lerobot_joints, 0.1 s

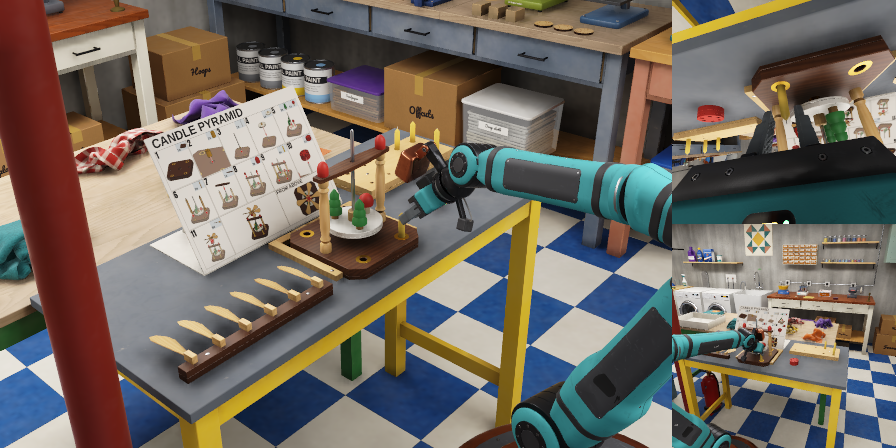R joints 14 -32 135 16 35 -23, 475 -65 87, 70 -1 -72, 1 100 0, 28. Base. Camera -463 1129 904, 61 -63 -48, -73 -68 -3
{"j1.pos": 13.8, "j2.pos": -32.2, "j3.pos": 135.3, "j4.pos": 16.4, "j5.pos": 34.6, "j6.pos": -23.5, "grip.pos": 26, "forward.pos": 0.0, "left.pos": 0.0, "turn_left.pos": 0.0}

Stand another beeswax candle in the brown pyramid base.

{"j1.pos": 14.3, "j2.pos": -32.0, "j3.pos": 132.5, "j4.pos": 12.9, "j5.pos": 39.1, "j6.pos": -19.6, "grip.pos": 26, "forward.pos": -0.2, "left.pos": -0.1, "turn_left.pos": 0.0}
